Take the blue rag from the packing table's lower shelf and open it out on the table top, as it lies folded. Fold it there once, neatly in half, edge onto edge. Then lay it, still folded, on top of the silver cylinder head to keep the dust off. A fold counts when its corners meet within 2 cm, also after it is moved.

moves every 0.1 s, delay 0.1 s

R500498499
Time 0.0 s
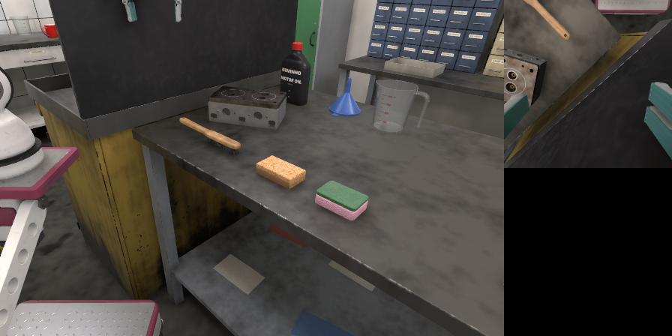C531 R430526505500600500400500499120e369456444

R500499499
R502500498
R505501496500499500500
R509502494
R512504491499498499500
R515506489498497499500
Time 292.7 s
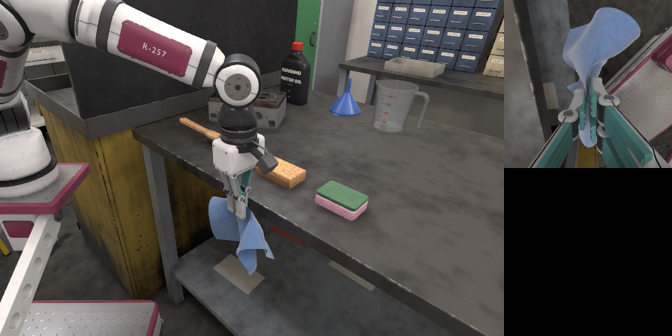C531 R494595374500600500426500433002e411507378

hold
hold
hold
hold
hold
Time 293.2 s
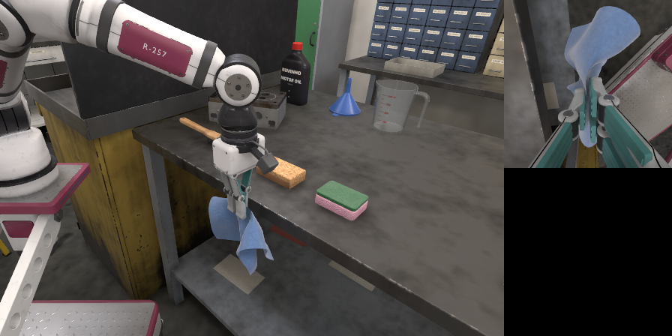C531 R494595374500600500426500433002e411507378

hold
hold
hold
hold
hold
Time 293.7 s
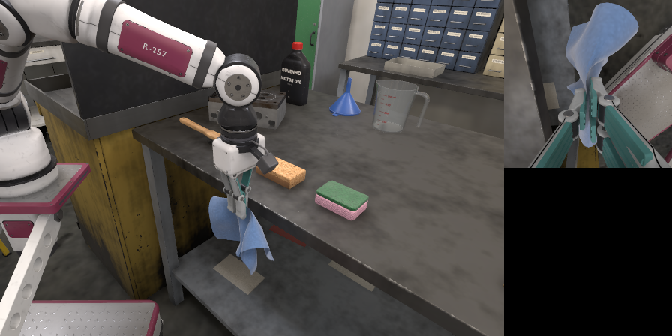C531 R494595374500600500426500433002e411507378

hold
hold
hold
hold
hold
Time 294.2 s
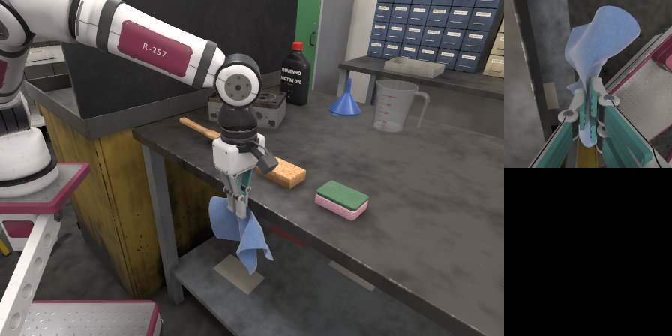C531 R494595374500600500426500433002e411507378

hold
hold
hold
hold
hold
R506500505498500502500
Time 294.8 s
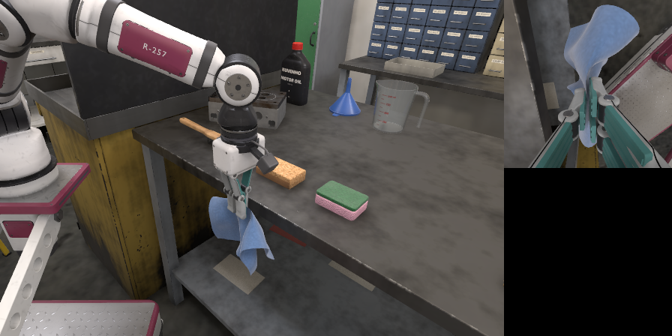C531 R494595374500600500426500433002e411507378

R513501511496500504500
R519502516494500506500
R520502517493500507500
R519501518492500509500
R516499516491500510500
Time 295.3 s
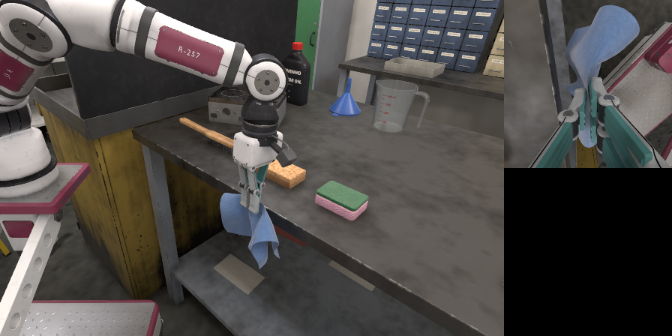C531 R501596381491599492426488434002e422513387

R513497516491500510500
R510495515491500510500
R510492518492500508500
R510489523494500506500
R509485524
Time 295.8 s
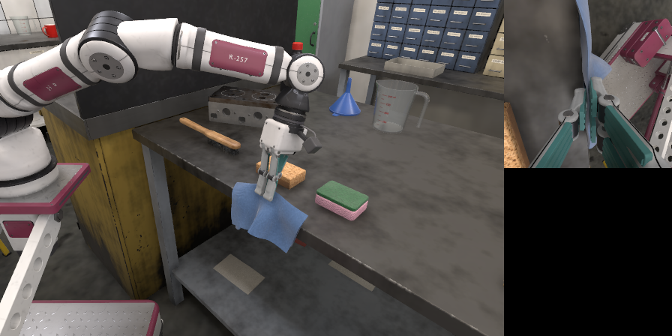C531 R509594390474594477430465438002e438528404

R508485525500500500500
R508488525502500498500
R510492528503500496500
R511496529504500495500
R511497528505500494500
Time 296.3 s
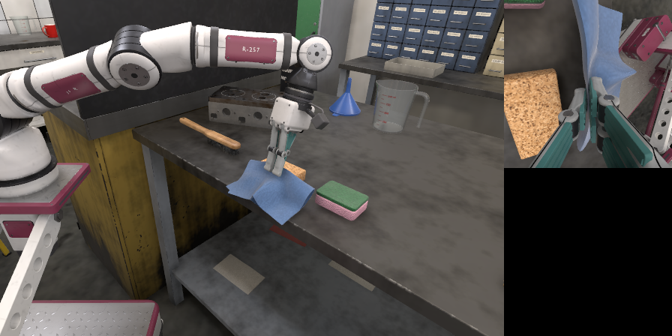C531 R514588405474594477430465438002e442534416

R511498528506500494500
R511498527506500494500
R511500529505500494500
R510501529505500494500
R510501529505500494500
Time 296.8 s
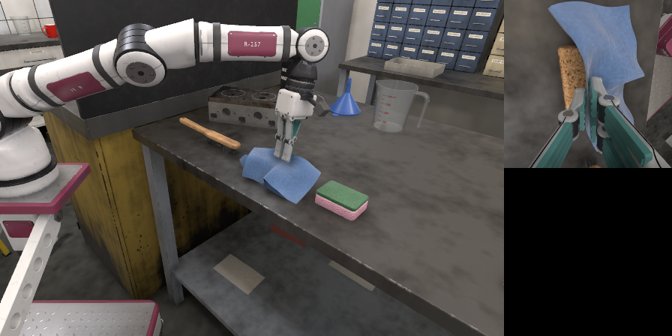C531 R521589421485598486427479435002e443534421

R509501528505500494500
R509502529505500495500
R508503528505500495500
R507506529504500496500
R505506528503500497500
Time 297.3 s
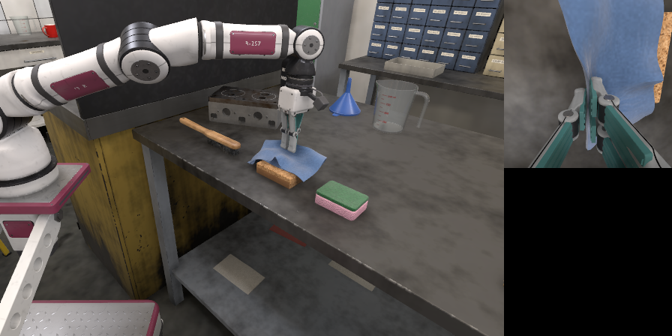C531 R526591437494600495426492434002e443533426

R504508529502500497500
R503506528502500497500
R500505528
R498504526500500500500
R497502521
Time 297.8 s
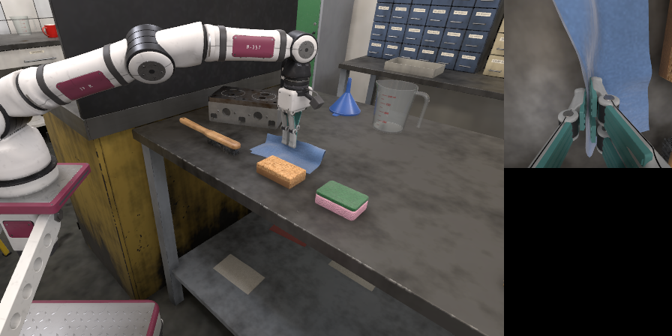C531 R528595453499600498425498433002e444536433

R497501515
R498499507
hold
R499498499
hold
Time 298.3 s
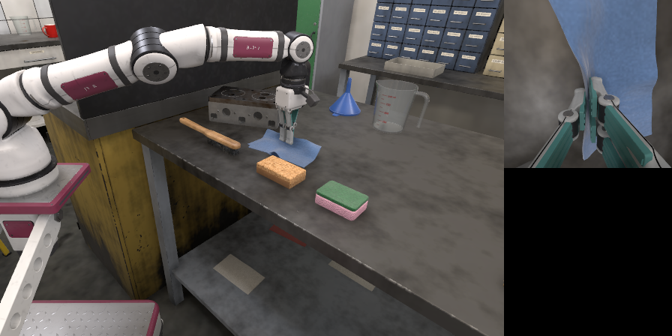C531 R527597460498600498426497433002e444537438

hold
R497492498e501500497
R495486497500500501500e499497496
R494482495
R493479494499500501500
R490480494498500502500
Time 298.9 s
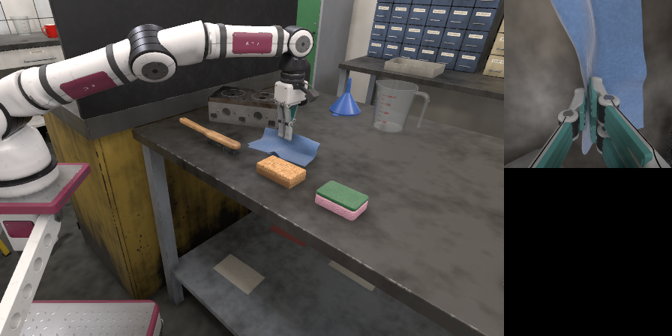C531 R526592459497600498426497433002e443535436

R490480493498500503500
R493483494499500501500
R499487498501500499500
R507494501504500496500
R514504506506500494500
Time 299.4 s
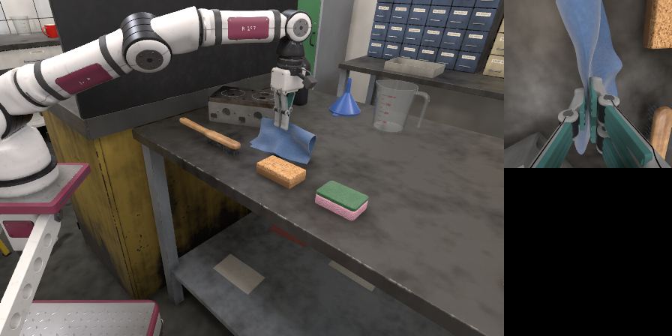C531 R523583457496600496426494433002e442530435

R515508506505500494500
R514511506504500495500
R514512506504500495500
R513514506504500495500
R511514504503500496500
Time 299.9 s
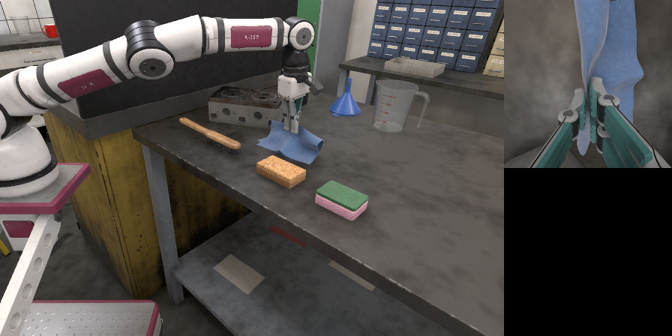C531 R531589460505600505426507433002e443534435

R508513502503500497500
R506512502502500498500
R504507501501500498500
R502503500
hold
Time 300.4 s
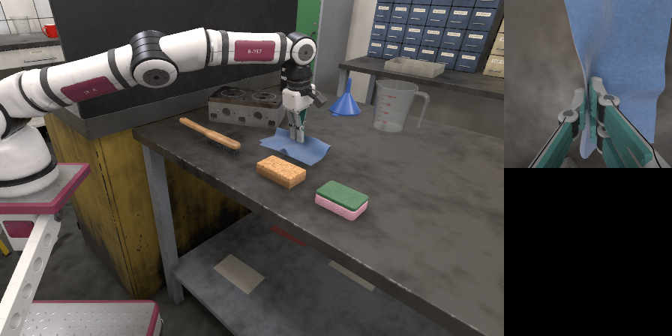C531 R535597463510599509426513434002e445539434

hold
hold
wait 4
R499493500502500499500
R500488500504500499500
R500482499506499498500
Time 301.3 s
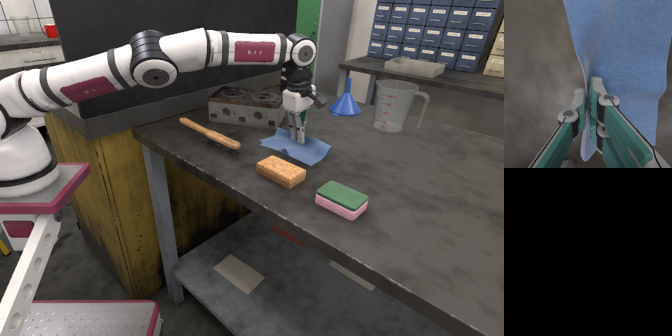C531 R536596462511599510426515434002e444538434

R501480500508499498500
R502478499509499498500
R502480500509498497500
R504479499509498496500
R504480500510499496500
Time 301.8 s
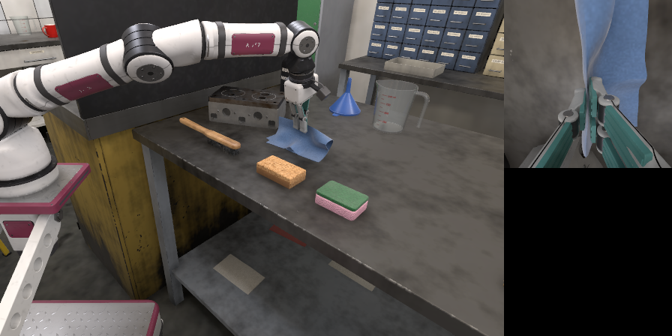C531 R537587463514596524429527435002e443534428

R505483501510499496500
R506483500510498496500
R507484501510498496500
R507486501509499495500
R509486503509499494500
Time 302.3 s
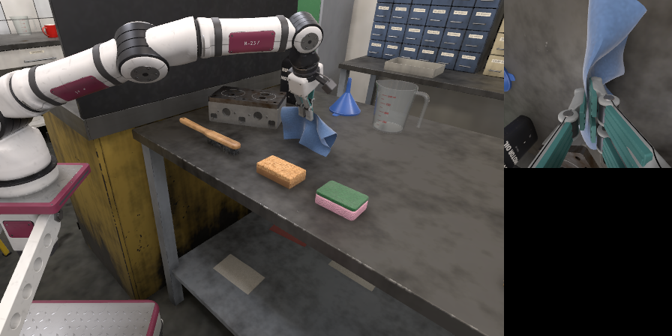C531 R540578463519589542433543439002e443533422

R510487503508499493500
R510491503507499494500
R509492503507500494500
R507494503505500495500
R504494501503500497500
